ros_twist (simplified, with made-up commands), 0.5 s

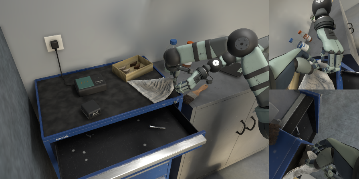R 519 250 175, 67 53 -52, -62 79 0, 31, tips 13 18 105, 18 61 105, 3 61 105, -11 61 102. L 529 266 216, -1 0 -100, -62 78 1, 0, tips 13 -35 104, 13 -48 106, 5 -38 53, -8 -36 47. Camera -87 864 806, 68 -41 -61, -51 -86 0

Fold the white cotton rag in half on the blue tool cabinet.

right_twist: {linear: {x: -0.063, y: -0.050, z: 0.051}, angular: {x: 0.00, y: 0.00, z: 0.00}}
right_gripper: {position: 0.031}
right_thumb: {thumb_x: 0.000, thumb_y: 0.000, thumb_z: 0.000}
right_index: {index_x: 0.000, index_y: 0.000, index_z: 0.000}
right_middle: {middle_x: 0.000, middle_y: 0.000, middle_z: 0.000}
right_ring: {ring_x: 0.000, ring_y: 0.000, ring_z: 0.000}
left_twist: {linear: {x: 0.000, y: 0.000, z: 0.000}, angular: {x: 0.00, y: 0.00, z: 0.00}}
left_gripper: {position: 0.000}
left_thumb: {thumb_x: 0.000, thumb_y: 0.000, thumb_z: 0.000}
left_index: {index_x: 0.000, index_y: 0.000, index_z: 0.000}
left_middle: {middle_x: 0.000, middle_y: 0.000, middle_z: 0.000}
left_ring: {ring_x: 0.000, ring_y: 0.000, ring_z: 0.000}
